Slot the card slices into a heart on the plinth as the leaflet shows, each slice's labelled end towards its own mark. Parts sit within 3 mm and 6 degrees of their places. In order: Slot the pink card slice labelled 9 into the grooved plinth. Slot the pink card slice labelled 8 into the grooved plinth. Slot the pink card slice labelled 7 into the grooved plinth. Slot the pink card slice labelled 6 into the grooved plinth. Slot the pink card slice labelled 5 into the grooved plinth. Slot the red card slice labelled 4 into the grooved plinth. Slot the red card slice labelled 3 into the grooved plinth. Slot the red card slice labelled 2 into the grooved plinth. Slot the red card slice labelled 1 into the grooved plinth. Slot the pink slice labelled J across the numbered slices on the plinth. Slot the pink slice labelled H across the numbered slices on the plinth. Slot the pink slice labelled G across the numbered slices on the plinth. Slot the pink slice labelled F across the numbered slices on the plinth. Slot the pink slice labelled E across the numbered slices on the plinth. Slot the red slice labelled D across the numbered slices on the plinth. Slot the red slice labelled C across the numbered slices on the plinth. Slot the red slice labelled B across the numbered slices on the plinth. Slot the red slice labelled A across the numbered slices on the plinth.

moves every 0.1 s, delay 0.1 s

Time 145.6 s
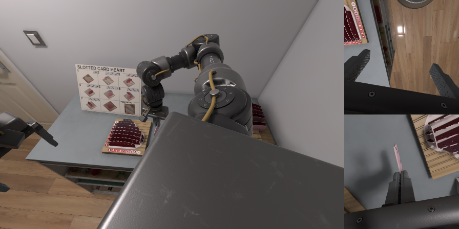C549 R477647361500600500403500525002e532562387 L413586287500600500458500409110e417489226 E434549

R439500497500488500500e437487498
R452499498501492500500e448487495
R465499498501494501500e464489495
R481500498e481492497
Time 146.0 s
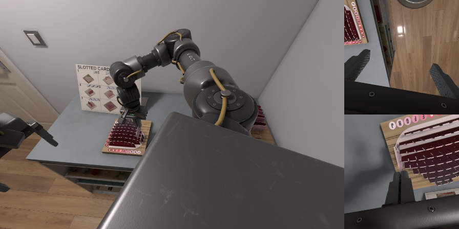C548 R455647360500600500401500511002e507559387 L413586287500600500459500409110e417489226 E434549

hold
hold
R501499500
hold
